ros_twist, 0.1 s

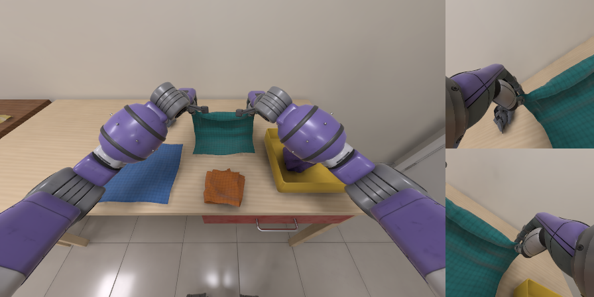R 674 -109 945, 38 0 -93, 93 1 38, 0, tips 16 44 122, 21 57 125, 4 54 124, -12 51 121. L 671 115 957, 38 0 -92, -92 0 -38, 0, tips 15 -43 121, 20 -58 124, 4 -57 124, -12 -55 122. Base. Head 0 48. Camera 172 0 1292, 67 0 -74, 0 -100 0

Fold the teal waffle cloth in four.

right_twist: {linear: {x: 0.005, y: 0.004, z: -0.003}, angular: {x: 0.00, y: 0.00, z: 0.00}}
right_gripper: {position: 0.000}
right_thumb: {thumb_x: 0.000, thumb_y: 0.000, thumb_z: 0.000}
right_index: {index_x: 0.000, index_y: 0.000, index_z: 0.000}
right_middle: {middle_x: 0.000, middle_y: 0.000, middle_z: 0.000}
right_ring: {ring_x: 0.000, ring_y: 0.000, ring_z: 0.000}
left_twist: {linear: {x: 0.009, y: -0.002, z: -0.003}, angular: {x: 0.00, y: 0.00, z: 0.00}}
left_gripper: {position: 0.000}
left_thumb: {thumb_x: 0.000, thumb_y: 0.000, thumb_z: 0.000}
left_index: {index_x: 0.000, index_y: 0.000, index_z: 0.000}
left_middle: {middle_x: 0.000, middle_y: 0.000, middle_z: 0.000}
left_ring: {ring_x: 0.000, ring_y: 0.000, ring_z: 0.000}
cmd_vel: {linear: {x: 0.000, y: 0.000}, angular: {z: 0.00}}
head: {pan: 0.00, tilt: 0.00}
